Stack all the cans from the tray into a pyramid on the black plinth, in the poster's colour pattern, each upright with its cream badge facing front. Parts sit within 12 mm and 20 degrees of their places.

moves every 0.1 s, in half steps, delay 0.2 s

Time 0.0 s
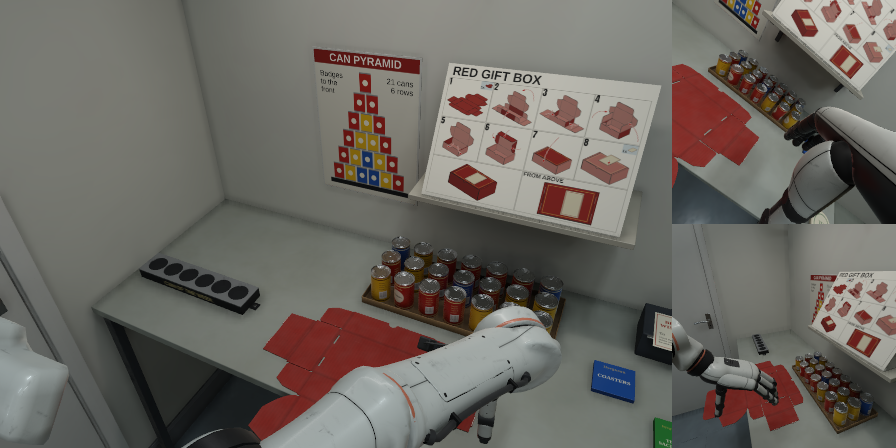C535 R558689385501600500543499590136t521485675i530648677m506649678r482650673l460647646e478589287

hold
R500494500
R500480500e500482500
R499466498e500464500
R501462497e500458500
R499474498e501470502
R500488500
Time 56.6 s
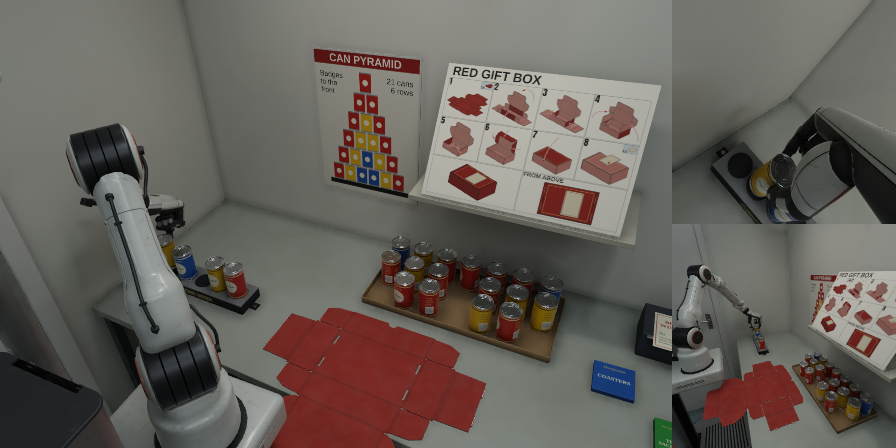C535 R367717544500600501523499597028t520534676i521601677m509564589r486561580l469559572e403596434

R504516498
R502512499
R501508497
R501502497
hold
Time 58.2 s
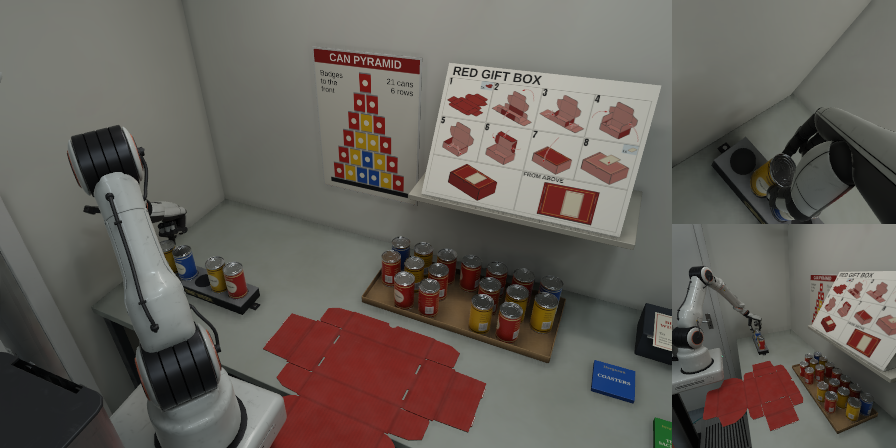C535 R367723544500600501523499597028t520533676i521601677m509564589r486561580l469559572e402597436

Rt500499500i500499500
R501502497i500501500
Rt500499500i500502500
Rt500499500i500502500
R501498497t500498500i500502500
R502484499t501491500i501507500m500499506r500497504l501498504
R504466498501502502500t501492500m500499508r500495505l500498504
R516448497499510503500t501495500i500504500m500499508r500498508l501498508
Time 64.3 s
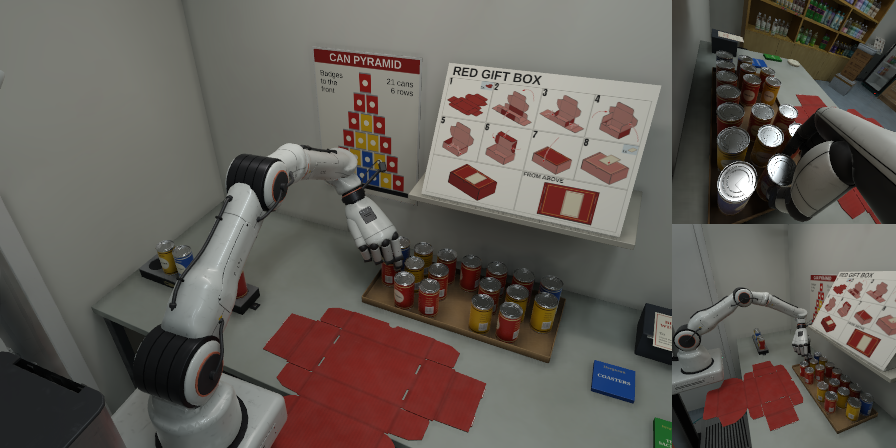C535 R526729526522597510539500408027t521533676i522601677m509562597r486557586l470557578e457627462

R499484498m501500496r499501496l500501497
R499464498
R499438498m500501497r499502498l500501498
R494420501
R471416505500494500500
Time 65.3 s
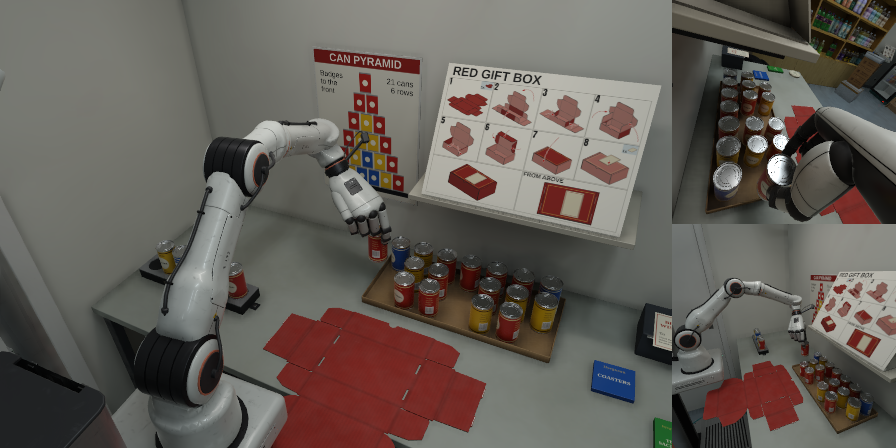C535 R515706529521597513549501413027t521534676i522601678m509563589r485560580l469559572e448612455

R379458520500444500500
R378462518500442500500
R373466518501440502500
R375468517501440502500
R377474516499440503500
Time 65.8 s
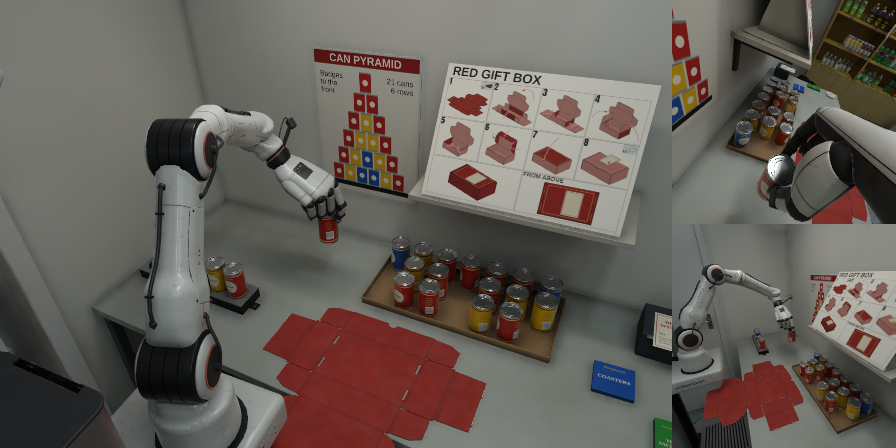C535 R481694535513597521585500448027t521534676i522601678m509563589r485560580l469559572e431595439

R378478518499440503500
R376484519501440502500
R375486517501438502500
R375490517502438504500
R373494518502438504500
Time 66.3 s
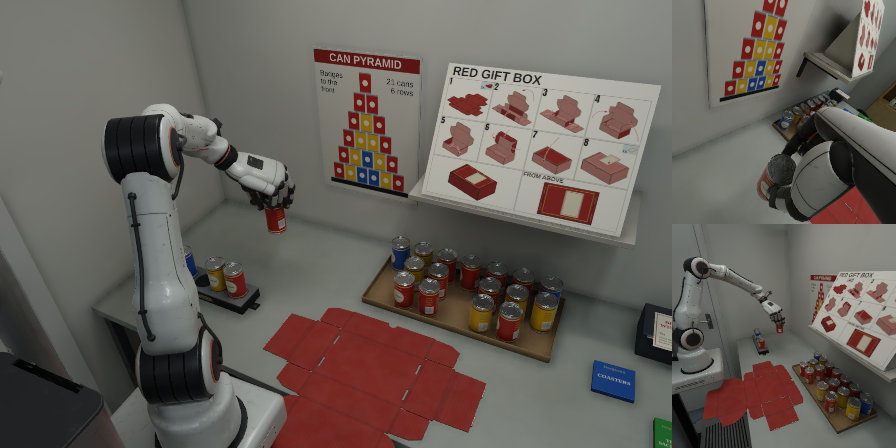C535 R446688541500597524600499502027t521534676i522601678m509563589r485560580l469559572e422588425

R373496518502438504500
R371496517502440504500
R373494516502440504500
R373494516500442504500
R373494518500444504500
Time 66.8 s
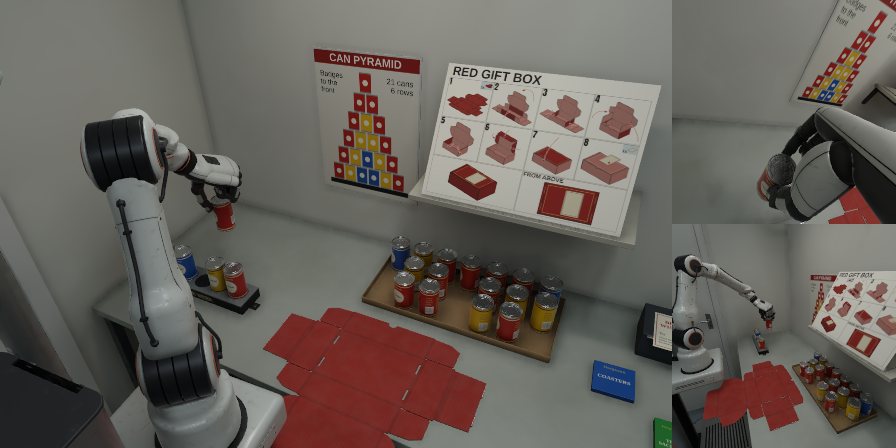C535 R410687545488597520582499557027t521534676i522601678m509563589r485560580l469559572e418586418

R371496517502448504500
R373496516502452504500
R376500514502458504500t505531491m500501500r500501499
R393516513502472504500
R416536509503486505500
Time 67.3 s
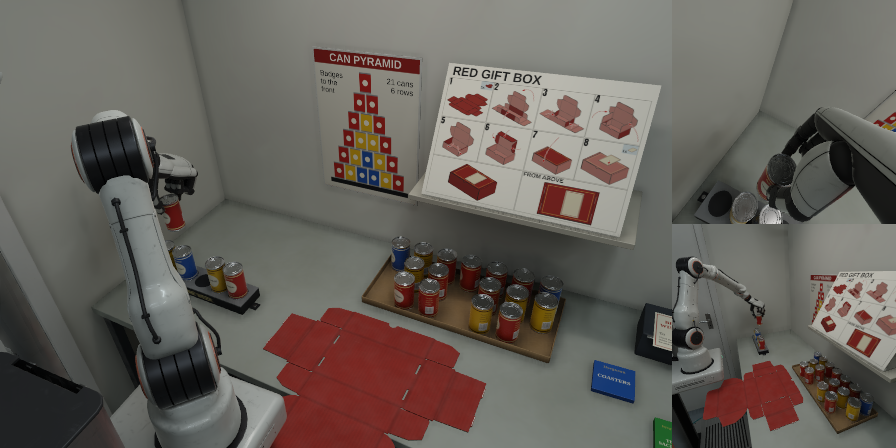C535 R374687549480597510544500590027t521534676i522601678m509563589r485560580l469559572e413588422

R447558505503494505500
R478576501502498504500
R496592502
R503598501
R504578500
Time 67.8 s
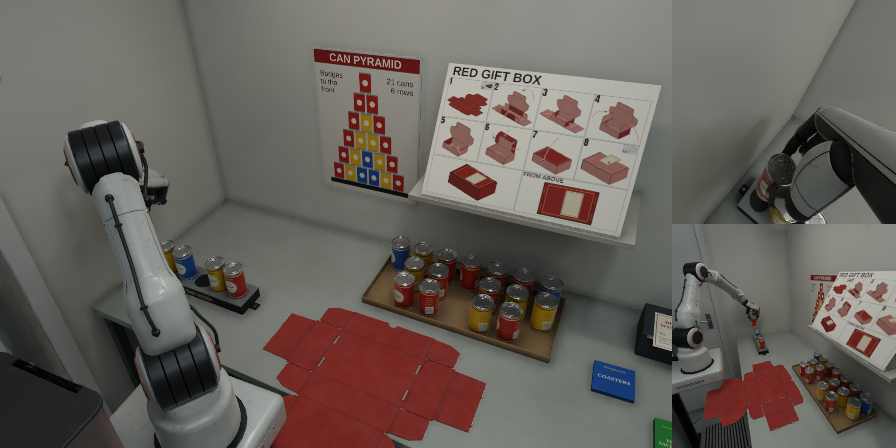C535 R353699551478597507530500595027t522534676i522601678m509564589r486561579l469559572e405593431

R506548499
R504518500
hold
hold
hold
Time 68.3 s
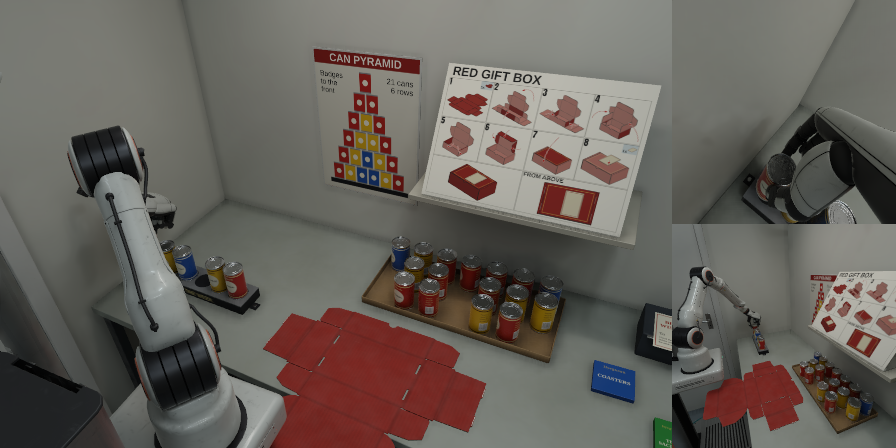C535 R353717551477597508530500595027t522534676i522601678m509564589r486561579l469559572e402598437

hold
R504498498
Rt502531491
R504496498
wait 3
R507506497
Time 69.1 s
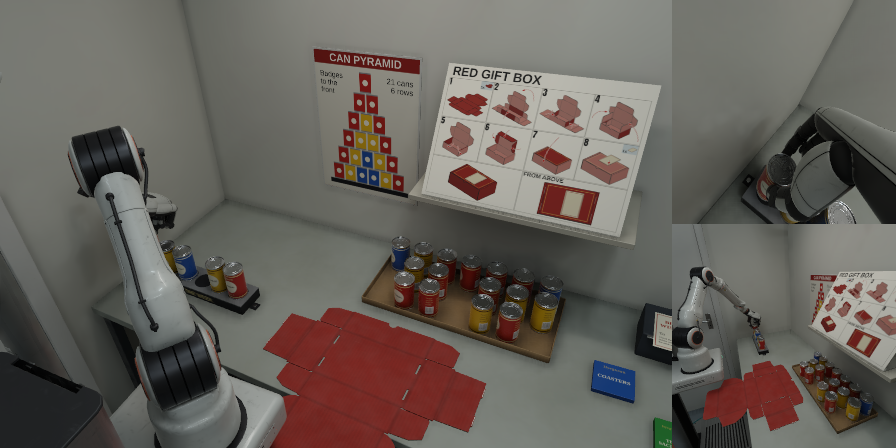C535 R354717552477597508530500595027t521534676i522601678m509564589r486561579l469559572e402598437

R512516497
R510520498
R503516496
R501510497
R501506497
R501502497
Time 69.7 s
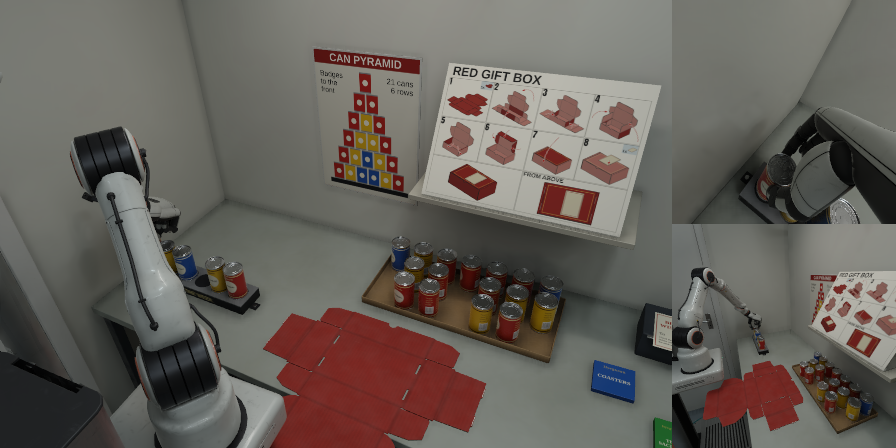C535 R355721552477597508530500595027t521534676i522601678m509564589r486561579l469559572e402599439

hold
hold
hold
hold
R501500497t503524494i503476494
Rt501508499i501492499
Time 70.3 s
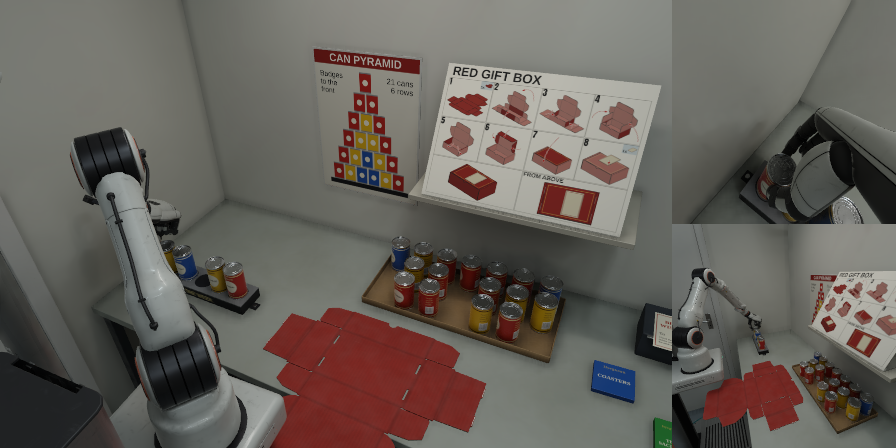C535 R355723551477597508530499595027t521534676i522601678m509564589r486561579l469559572e402600439

Rt500499500i500501500
R502500499t500499500i500501500
Rt500499500i500502500
R502498499t500498500i500502500
R501484497t500493500i500506500m500499502r500499502l500499502
R503468496t500491500i500506500m500499508
R510454498500502500500t500494500i500503500m500497510r500497509l501497507
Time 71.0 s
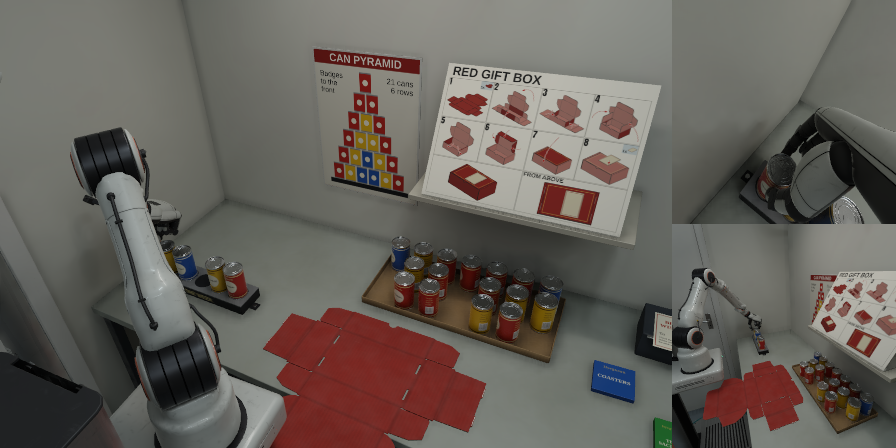C535 R355723551477597508531500595033t521530676i522605678m509564589r486561579l469559572e401600440

R523450498499508498500t500498500m499499510r500498506l501499504
R556452496498516496500i499500500m499500508l501498507
R587456492497524495500r500500503l501499506
R609464488497530493500
R618476484494534492500m500500501r500500503
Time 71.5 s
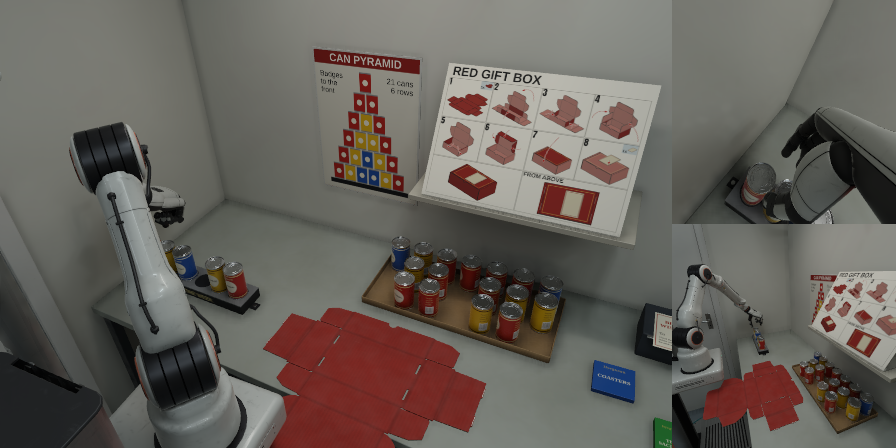C535 R364711551479597509539499592041t521523676i521609678m509562603r486558587l469556580e405595434

R626488481494534492500m500500501r500500503
R625496479494534492500r500500503
R626502476494534492500r500500503
R626508476494532492500l500500501
R628510477494530492500
